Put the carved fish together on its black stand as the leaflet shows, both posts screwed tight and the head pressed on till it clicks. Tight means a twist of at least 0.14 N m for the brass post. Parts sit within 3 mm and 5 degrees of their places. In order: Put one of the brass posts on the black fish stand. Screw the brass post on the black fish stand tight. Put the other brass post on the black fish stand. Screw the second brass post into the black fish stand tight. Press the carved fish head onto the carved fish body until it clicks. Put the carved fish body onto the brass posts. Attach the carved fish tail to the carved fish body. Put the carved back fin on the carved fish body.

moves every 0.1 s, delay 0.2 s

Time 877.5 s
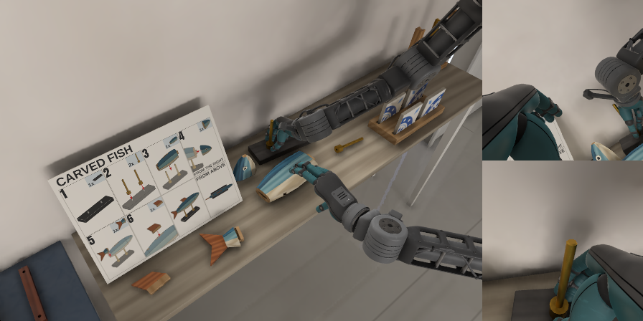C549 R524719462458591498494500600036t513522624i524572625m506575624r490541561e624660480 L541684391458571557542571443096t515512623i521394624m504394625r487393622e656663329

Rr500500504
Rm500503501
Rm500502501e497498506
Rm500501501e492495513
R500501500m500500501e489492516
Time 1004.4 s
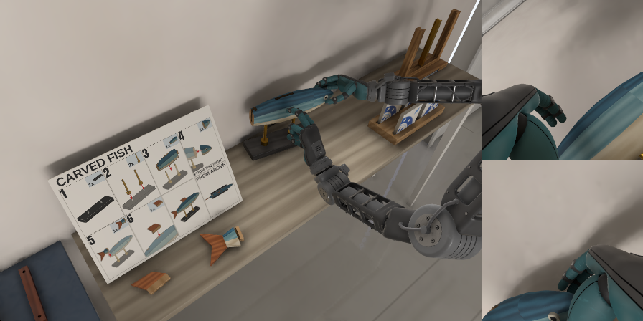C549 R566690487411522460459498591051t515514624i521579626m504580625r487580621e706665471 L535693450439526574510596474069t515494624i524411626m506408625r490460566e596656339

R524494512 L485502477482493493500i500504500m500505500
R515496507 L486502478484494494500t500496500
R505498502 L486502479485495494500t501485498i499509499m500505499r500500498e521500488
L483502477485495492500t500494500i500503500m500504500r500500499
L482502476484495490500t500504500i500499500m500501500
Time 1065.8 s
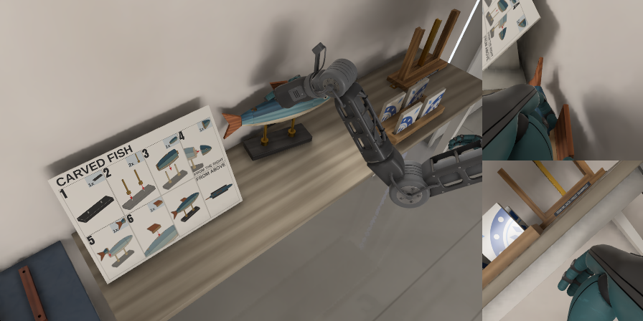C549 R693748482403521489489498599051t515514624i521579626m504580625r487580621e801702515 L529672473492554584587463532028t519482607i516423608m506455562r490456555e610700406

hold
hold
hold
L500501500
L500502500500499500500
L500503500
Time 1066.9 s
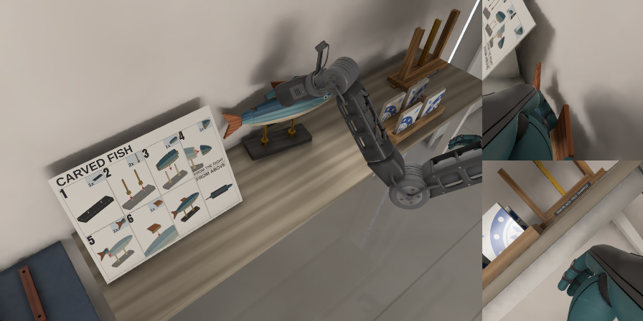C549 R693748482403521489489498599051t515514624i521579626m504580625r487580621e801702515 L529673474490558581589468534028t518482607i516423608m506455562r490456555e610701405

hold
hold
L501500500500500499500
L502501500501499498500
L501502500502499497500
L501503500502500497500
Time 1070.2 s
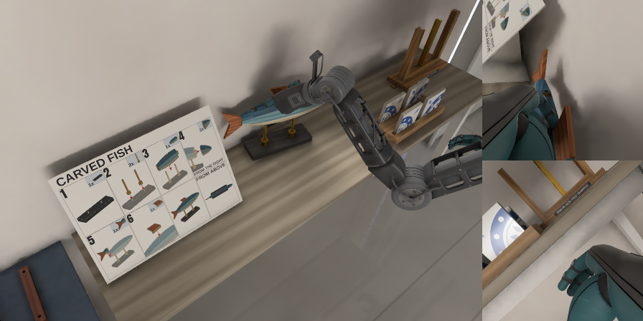C549 R693748482403521489489498599051t515514624i521579626m504580625r487580621e801702515 L529677473494552585585458532029t519484608i517424608m506455562r490456555e613703406

hold
Li499496502
hold
hold
Li499496502
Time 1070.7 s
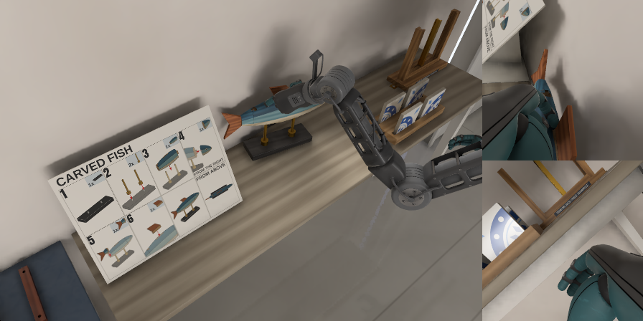C549 R693748482403521489489498599051t515514624i521579626m504580625r487580621e801702515 L529677473494552585585458532035t518489611i516422609m506455562r490456555e613703406

hold
Li498495501
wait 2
L501499494i498495501
L501494486
L502489478
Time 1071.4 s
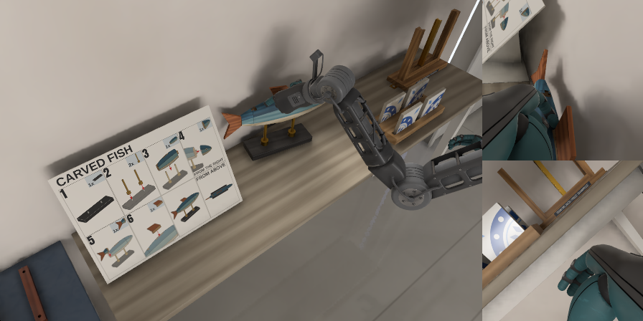C549 R693748482403521489489498599051t515514624i521579626m504580625r487580621e801702515 L529677473494552585585458532035t518489611i516421610m506455562r490456555e613703406

L502485474t499502504i500496507m500501503r500501503
L502485474t498506509i500498509m500501506r500501505
L501486476t498504508i501497508r500501505e495495487
L500490480t498502504m500500506r500501505
L499492484t499499501m500500506r500501505
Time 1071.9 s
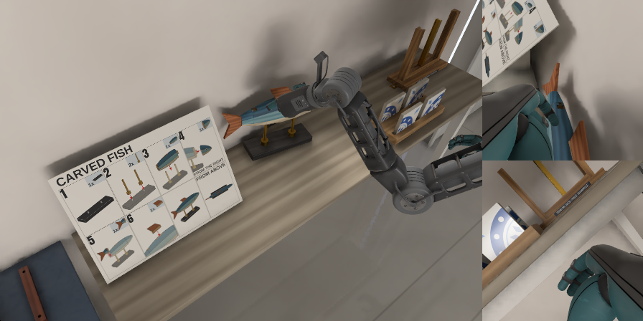C549 R693748482403521489489498599051t515514624i521579626m504580625r487580621e801702515 L530671461494552585585457532043t517493617i515413619m506456567r490457559e611701400

L499494486t499500501m500501505r500502504
L499494487r500501503
L499494486
L499494485r500500501
L499493484
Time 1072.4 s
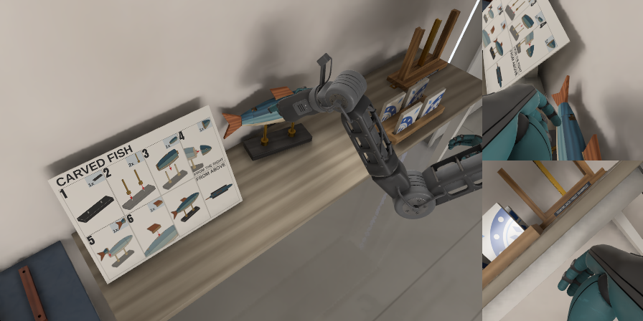C549 R693748482403521489489498599051t515514624i521579626m504580625r487580621e801702515 L530667452494552585585457532044t515493620i515412621m506457574r490460566e609700397

L499493483
L499495488
hold
hold
hold
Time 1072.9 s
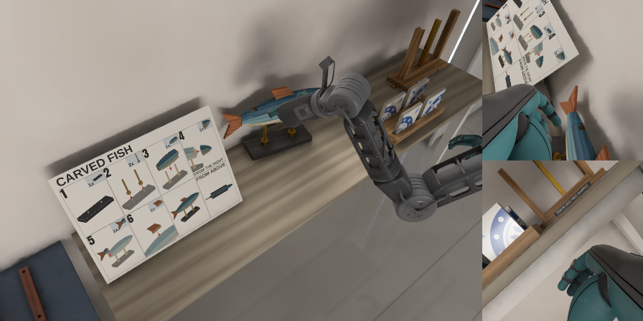C549 R693748482403521489489498599051t515514624i521579626m504580625r487580621e801702515 L529663445494552585585457532044t515493620i515412621m506457574r490460566e608698394

hold
hold
hold
hold
hold
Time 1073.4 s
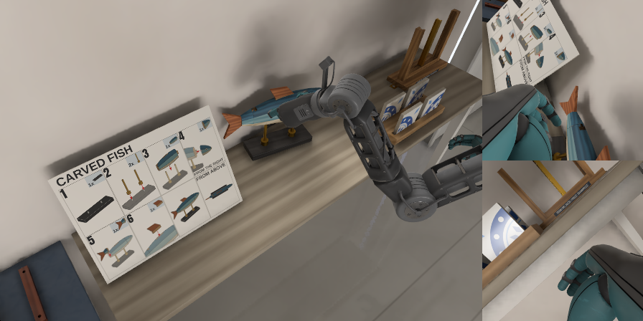C549 R693748482403521489489498599051t515514624i521579626m504580625r487580621e801702515 L529663445494552585585457532044t515493620i515412621m506457574r490460566e608698394

hold
hold
hold
hold
hold
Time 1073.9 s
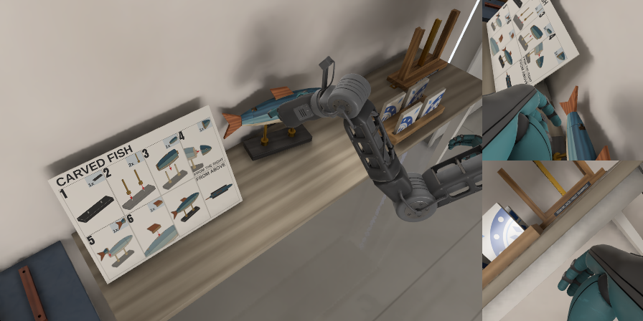C549 R693748482403521489489498599051t515514624i521579626m504580625r487580621e801702515 L529664445494552585585457532044t515493620i515412621m506457574r490460566e608698394

done
